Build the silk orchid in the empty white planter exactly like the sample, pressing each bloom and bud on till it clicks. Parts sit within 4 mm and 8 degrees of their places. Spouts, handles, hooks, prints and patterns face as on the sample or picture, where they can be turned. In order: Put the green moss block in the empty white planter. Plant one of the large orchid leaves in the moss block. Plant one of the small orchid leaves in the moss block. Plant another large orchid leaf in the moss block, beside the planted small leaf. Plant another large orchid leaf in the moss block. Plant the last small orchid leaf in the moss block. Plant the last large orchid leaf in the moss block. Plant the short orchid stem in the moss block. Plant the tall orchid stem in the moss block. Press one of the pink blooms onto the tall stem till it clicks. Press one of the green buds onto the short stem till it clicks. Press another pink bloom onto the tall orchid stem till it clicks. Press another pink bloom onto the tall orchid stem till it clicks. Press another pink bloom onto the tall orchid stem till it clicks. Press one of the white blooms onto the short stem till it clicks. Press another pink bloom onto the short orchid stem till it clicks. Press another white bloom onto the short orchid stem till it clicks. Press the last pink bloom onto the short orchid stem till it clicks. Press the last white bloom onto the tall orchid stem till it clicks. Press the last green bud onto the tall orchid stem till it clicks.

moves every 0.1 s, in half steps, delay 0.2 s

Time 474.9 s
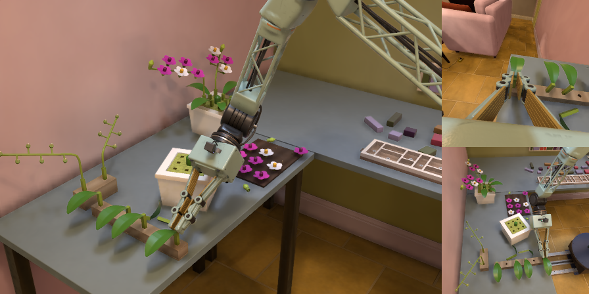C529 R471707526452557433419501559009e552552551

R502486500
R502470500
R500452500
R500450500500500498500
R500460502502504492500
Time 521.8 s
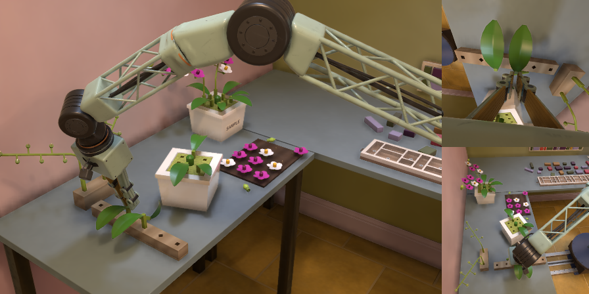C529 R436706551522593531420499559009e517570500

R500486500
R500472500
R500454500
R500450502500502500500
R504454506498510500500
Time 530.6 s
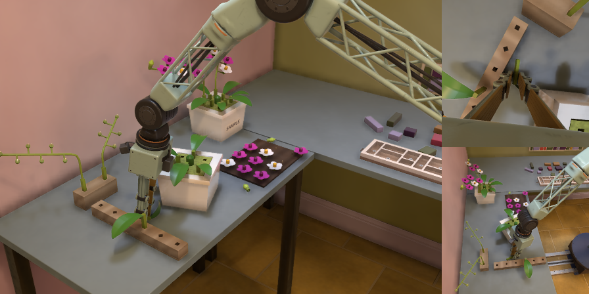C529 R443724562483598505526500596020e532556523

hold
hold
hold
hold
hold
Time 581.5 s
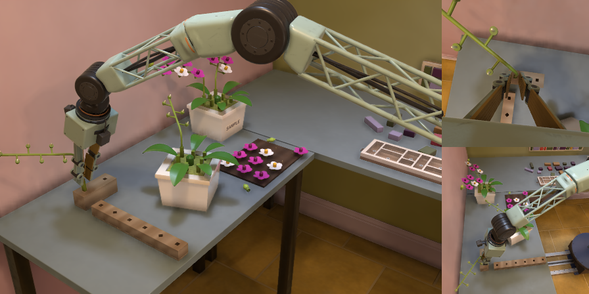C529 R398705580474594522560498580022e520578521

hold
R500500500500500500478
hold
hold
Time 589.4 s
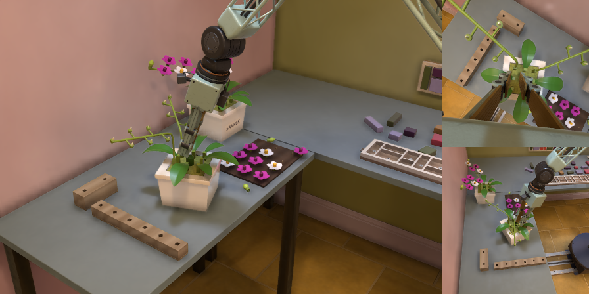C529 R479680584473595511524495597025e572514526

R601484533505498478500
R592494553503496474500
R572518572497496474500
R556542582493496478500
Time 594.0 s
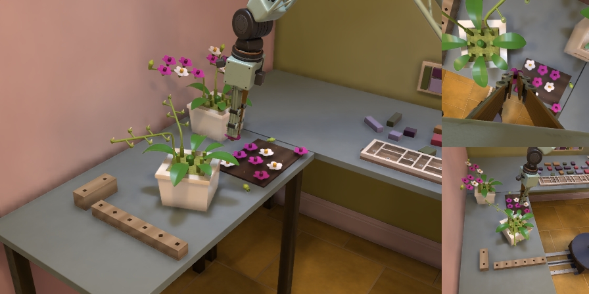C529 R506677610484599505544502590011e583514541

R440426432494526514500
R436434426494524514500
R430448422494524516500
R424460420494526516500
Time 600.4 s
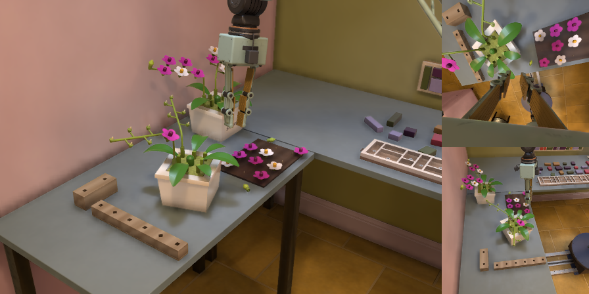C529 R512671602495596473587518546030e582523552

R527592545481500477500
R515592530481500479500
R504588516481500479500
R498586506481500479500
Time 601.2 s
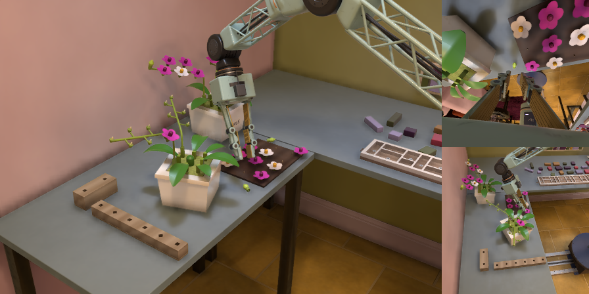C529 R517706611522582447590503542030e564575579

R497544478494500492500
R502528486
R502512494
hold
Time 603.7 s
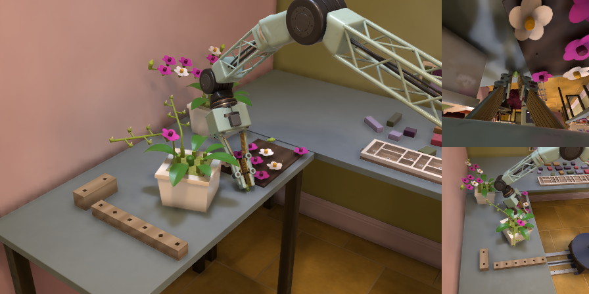C529 R519723603527577443591499542016e558587580

R502464506504502502500
R504458516510504502500
R507442532520508503500
R507428544530510505500
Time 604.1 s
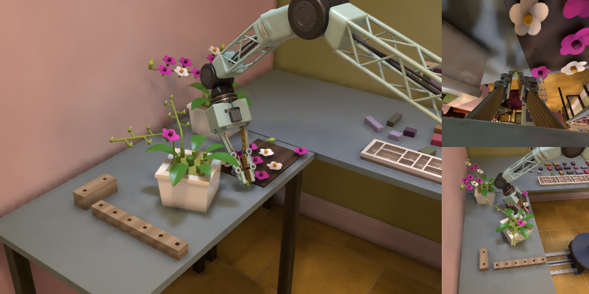C529 R519717604526579445591499541016e560580579

R507418552536512507500
R505416552538514509500
R501418552538514509500
R495418550538514509500
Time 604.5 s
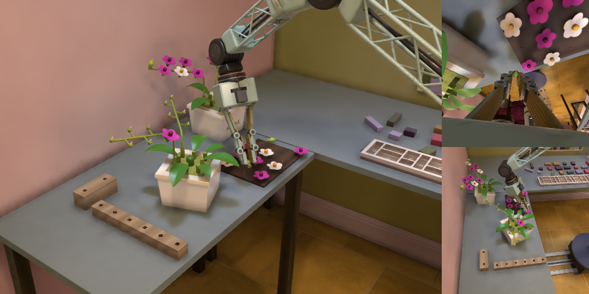C529 R521701614518591462595495532016e569557573

R489420548538514509500
R483420544536516509500
R473420541536516511500
R461420539536516511500
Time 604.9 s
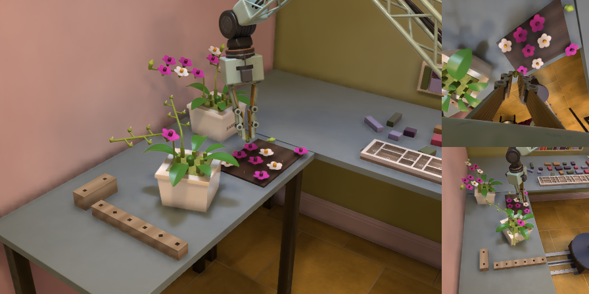C529 R519685624508598484598495520016e577536562

R447422536534516513500
R435426530534518513500
R419434524534518513500
R408440519536518513500
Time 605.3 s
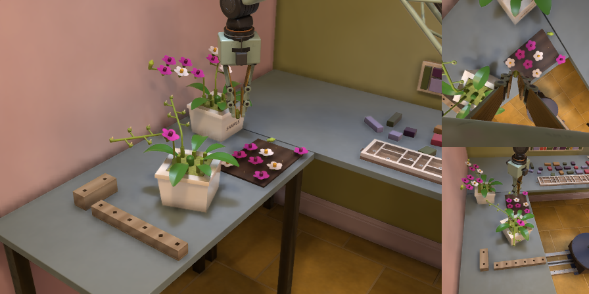C529 R509669631499600507600501507016e580524551

R404450513536520513500
R406460509534520515500
R412472508534520515500
R418480508534520515500
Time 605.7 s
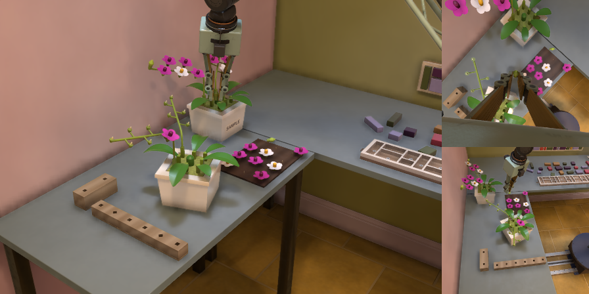C529 R491658634493595530599509494016e574520541

R428488508534518517500
R436494508534518517500
R446500508532518517500
R448504507530516515500
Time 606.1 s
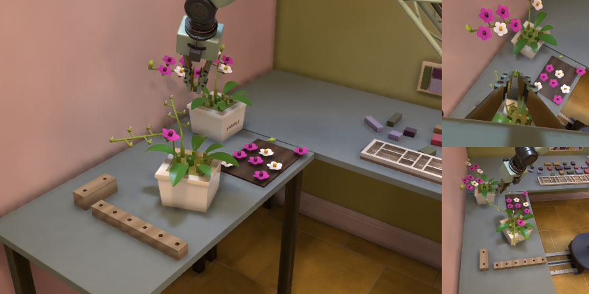C529 R476654636489585551596522484016e567521533

R454510509528516515500
R456514511528516517500
R464518509524512513500
R474518507516506510500
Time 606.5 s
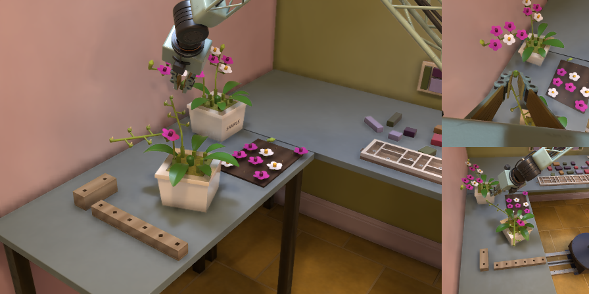C529 R466656637487573567591536478016e559526529

R486514502
R496508500502500502500
hold
hold
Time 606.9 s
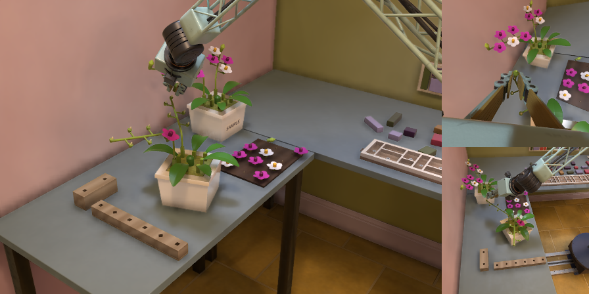C529 R463658638486567573588542478016e555530528

hold
hold
R496508504
R494514506498498500500
R492520508
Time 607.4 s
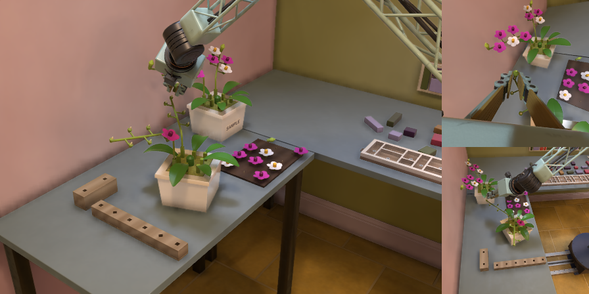C529 R463658638486567573588542478016e554530529

R492518506498498502500
R490520504496500500500
R490524506496500498500
R490526508492498496500
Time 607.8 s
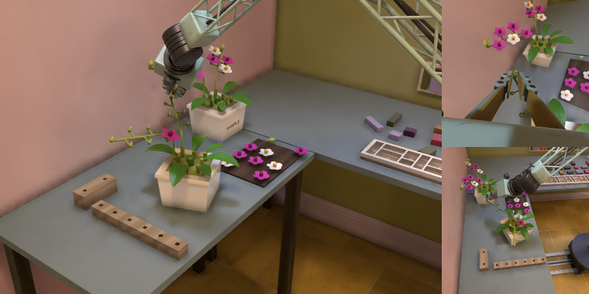C529 R461662639486568572588542478016e553533530

R488528510490498496500
R492528508488498496500
R492530504492500496500
hold
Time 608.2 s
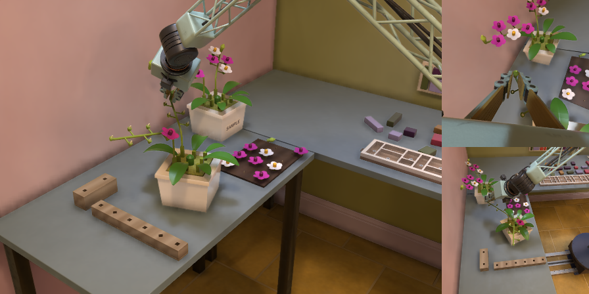C529 R459666642487573567590537476016e552537534

R498524500
R504516496498500502500
R508508492502500504500
R510498490506500504500
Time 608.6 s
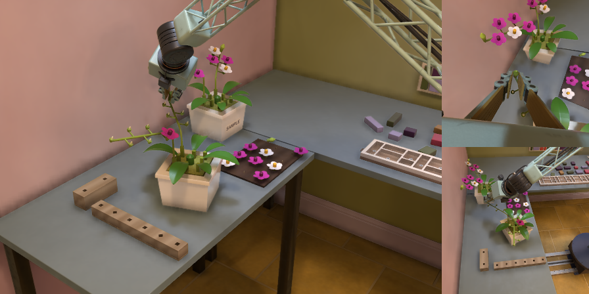C529 R458666642488573568590537476016e551537533

R512488488504500504500
R510486490502500502500
R508486494
hold
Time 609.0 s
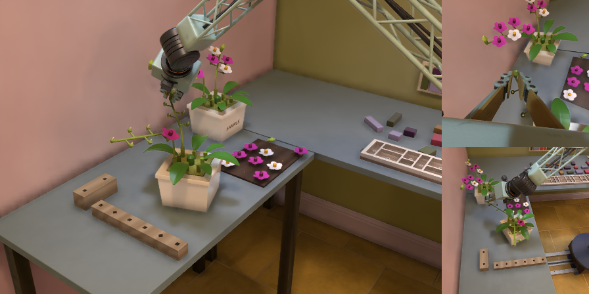C529 R460664640485568572588542479016e553534531

hold
R500500500500500498500
hold
hold
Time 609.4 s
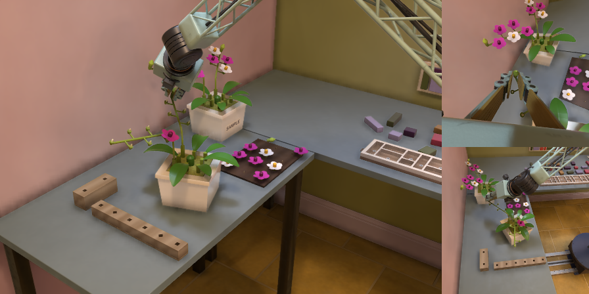C529 R461663640485568571588542478016e553533530

R500502500
R500506500
R498508500
R498508500500500500510
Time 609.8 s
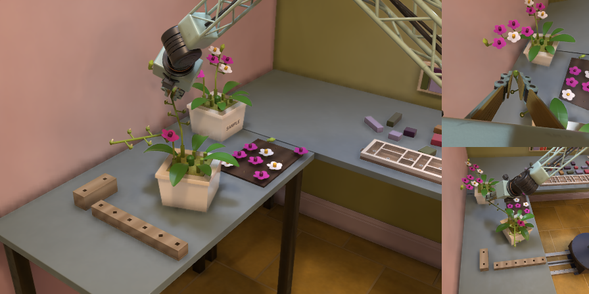C529 R461663640486568572588541478016e553533531

R498504500500500500508
hold
hold
hold
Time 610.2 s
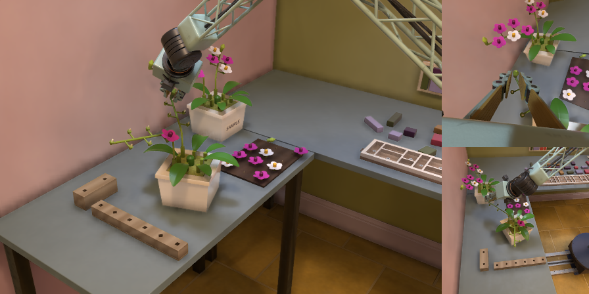C529 R460664640485568572589541479026e552534531

hold
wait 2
R504490488
R505480478
R513468466494500498500
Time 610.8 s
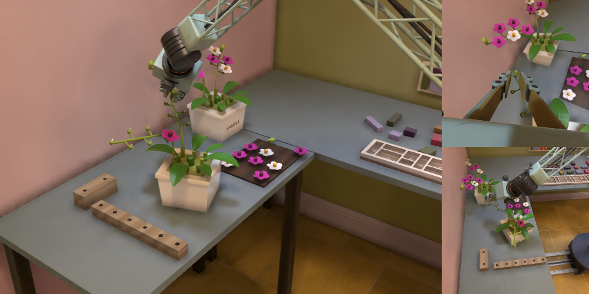C529 R460664639486568571589541478024e553533530

R523472463488500496500
R553490472480498493500
R580518486472496489500
R594546505468494489500
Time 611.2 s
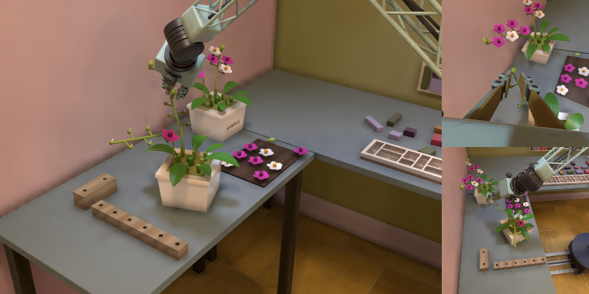C529 R466659632487573567590538477024e558526527

R592566515466494489500
R587578524468494491500
R583584530466494489500
R581586530466494489500
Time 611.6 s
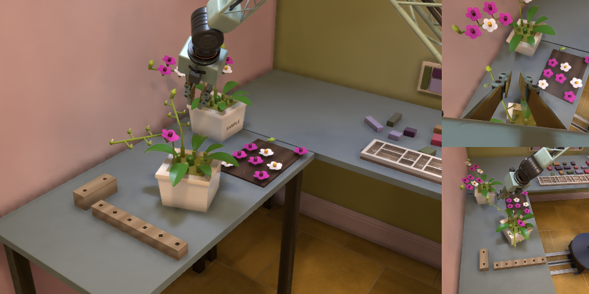C529 R484670634490586550593526474024e566524536

R577588530464494489500
R573588530464494491500
R573590532464494491500
R569588530466492493500
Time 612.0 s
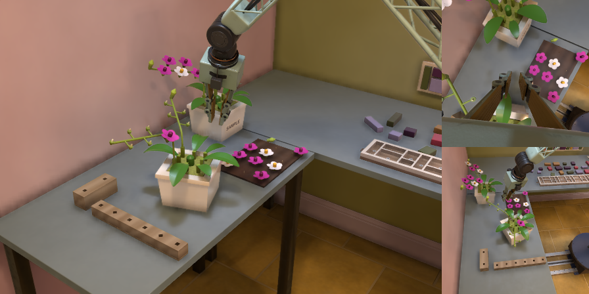C529 R500688640495596528596513474024e570533553

R563584526468492493500
R551572521474494495500
R536560515480496497500
R522542507488498498500
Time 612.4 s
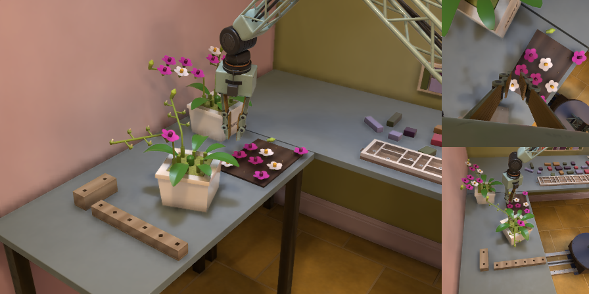C529 R512705646499600506597502477024e573547569

R512526504
R504512500
R500502500500500500500
hold
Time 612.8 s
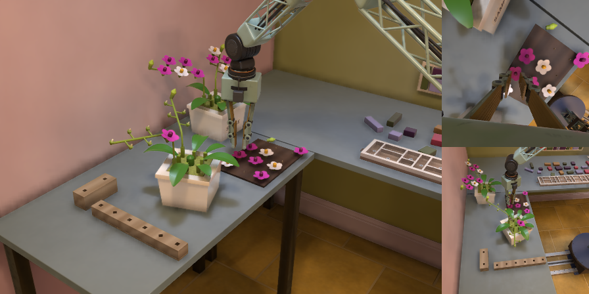C529 R516711647500600500597500477024e574553574

hold
R500510500
R500520500500500498500
R500530500500498498500
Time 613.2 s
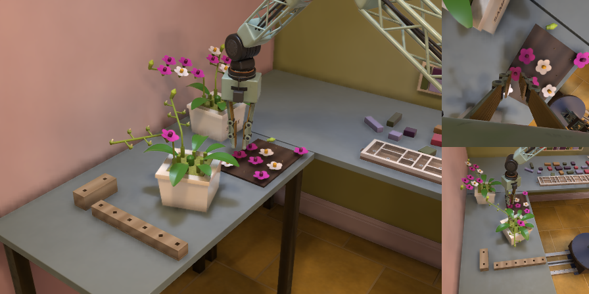C529 R515711647500600500597500477024e574554575

R498530500
R500524502
R500514502
R500506500
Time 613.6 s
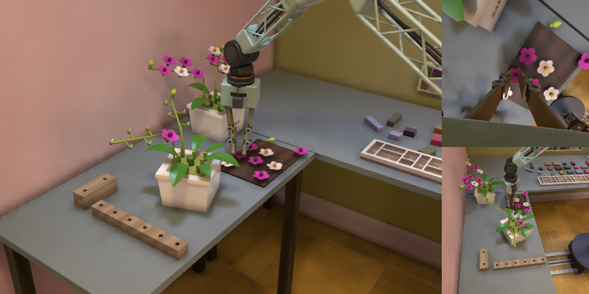C529 R515717647501600500598499478024e572558576

hold
hold
hold
R500500500500500500490
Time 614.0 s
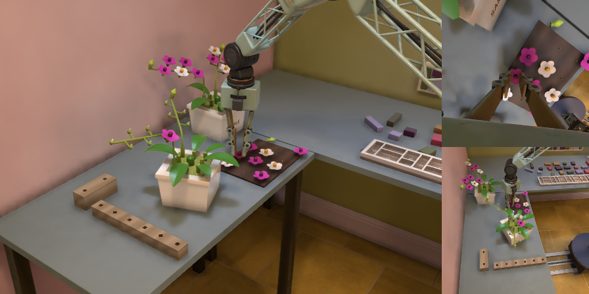C529 R515718647500600500598500478024e572558576

R500500500500500500476
hold
hold
hold
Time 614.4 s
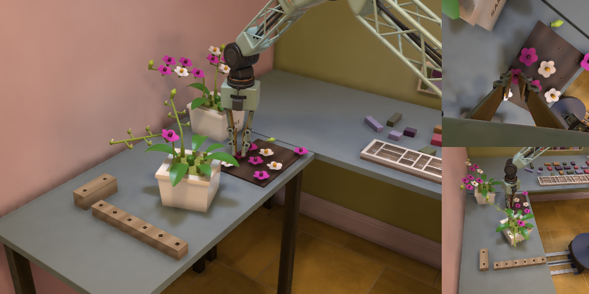C529 R515718647500600500598500478011e572558576

hold
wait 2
R500488500
R500476500
R498468498500500502500
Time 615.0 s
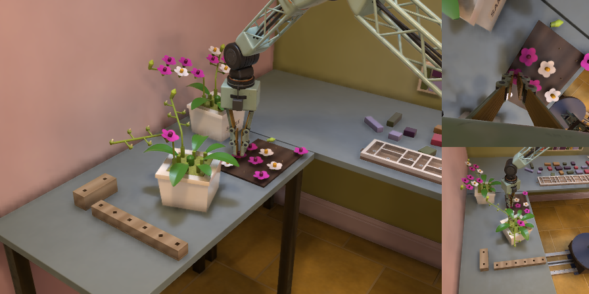C529 R515718647500600500598500478011e572558576

R494468492502498504500
R483456480502494506500
R473440465502492508500
R463424455502492508500
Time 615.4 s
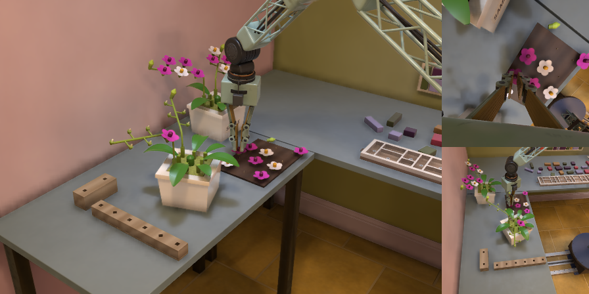C529 R515712646498600501598502479011e574551573

R458418447502492508500
R454416441500492508500
R452418441500492508500
R452420439500492508500
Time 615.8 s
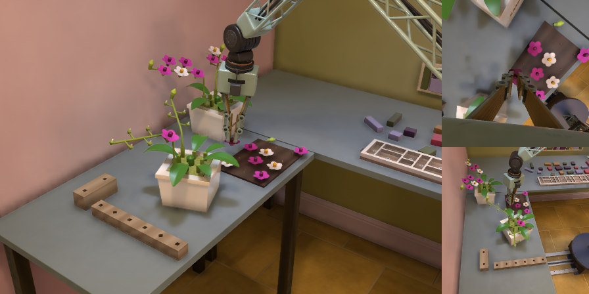C529 R507696636492600504599508485011e575537562

R452420437500494508500
R452424437500494508500
R450424435500492508500
R450428431500492508500
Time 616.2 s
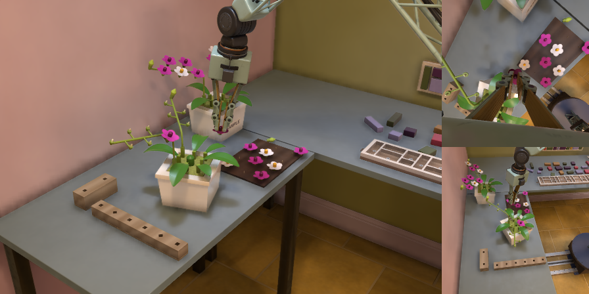C529 R497680624486599506598514490011e576525550

R450430429500492508500
R448434429502492508500
R446438428502492510500
R442442424502490512500
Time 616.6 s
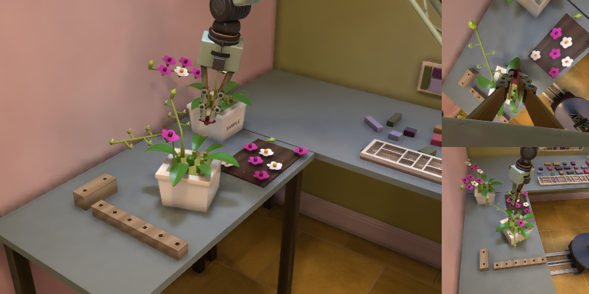C529 R487665610481598507598520496011e577516537

R440444424504490512500
R436452424504488512500
R432458426504488512500
R430468432506488514500
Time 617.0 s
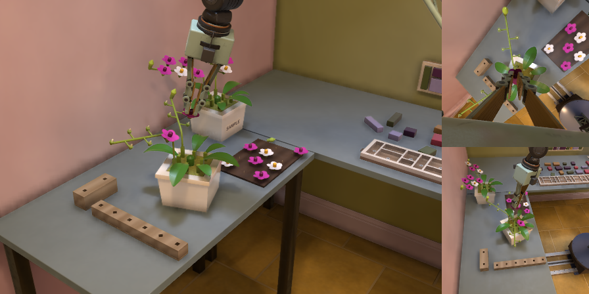C529 R475653594473596509596527503011e578509525

R430478438506490514500
R439492452506490514500
R451502465504492512500
R467510479
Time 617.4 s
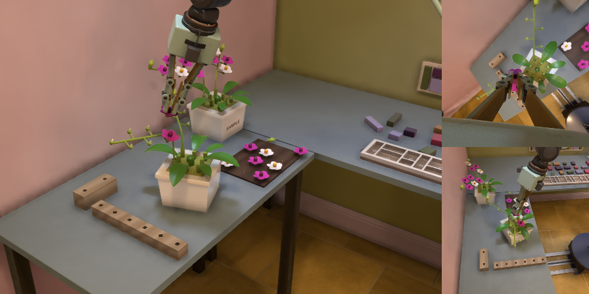C529 R461647580465593512593533512011e575507517

R482512491500498504500
R492508500
hold
R500500500
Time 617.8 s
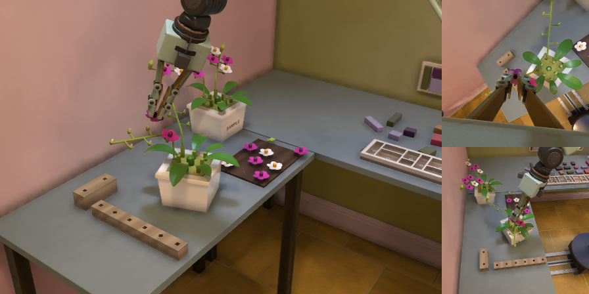C529 R455649577461591512592537515011e573508516

hold
hold
hold
R496508500502498500500
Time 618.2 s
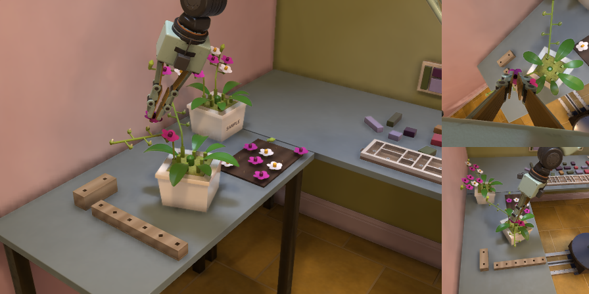C529 R454649577461591512592537515011e573508516

R490516498504498500500
R488520498
R490520498504500500500
R490520498502500498500
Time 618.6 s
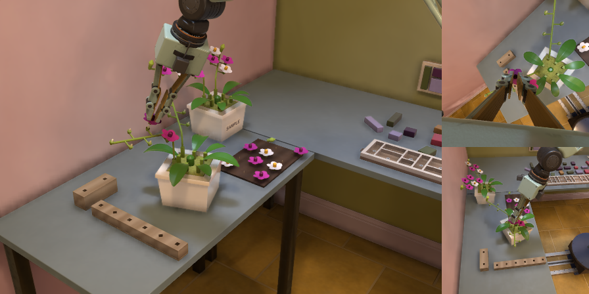C529 R453652576461591513592537517011e571509516

R486526498502500496500
R484528496504500492500
R486532494504500490500
R486538494504500492500
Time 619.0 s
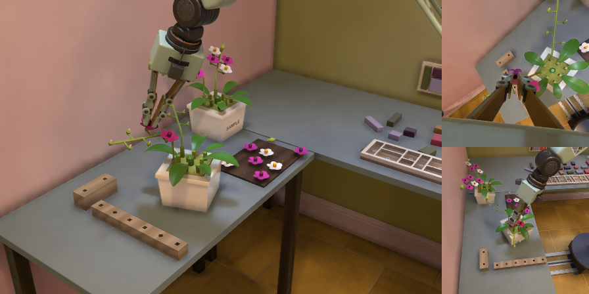C529 R451655576463592514592534517011e568512516

R488542496502500492500
R492542496
hold
R504532500496500500500
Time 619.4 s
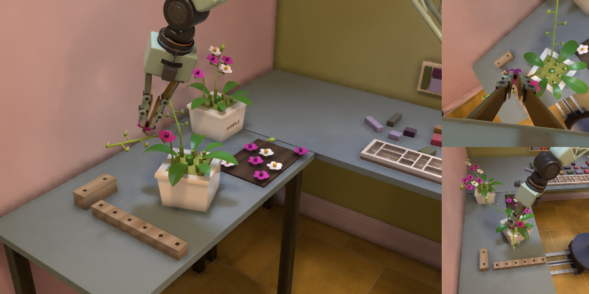C529 R449655576466593517594530518011e565514515

R510522504494500504500
R516510506494500506500
R514498508494500506500
R512492506494500502500
